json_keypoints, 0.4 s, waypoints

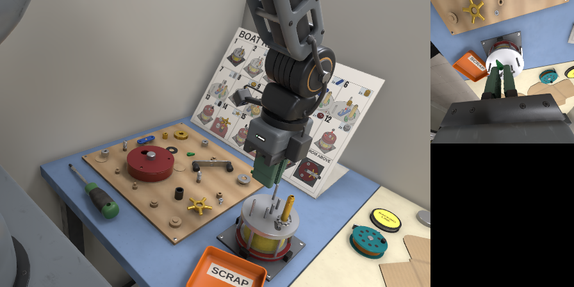R 486 -89 134, 0 0 -100, 100 -9 0, 9. Base. Camera 58 -277 455, 70 49 -52, 64 -75 15
{"arm": {"points": [485.2, -89.7, 253.7, 471.0, -88.0, 133.7, 500.1, -90.7, 133.7]}, "base": [0.0, 0.0, 0.000]}

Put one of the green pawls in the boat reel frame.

{"arm": {"points": [468.1, -120.9, 275.0, 456.2, -114.1, 155.0, 479.9, -128.0, 155.1]}, "base": [0.2, 0.0, 0.000]}
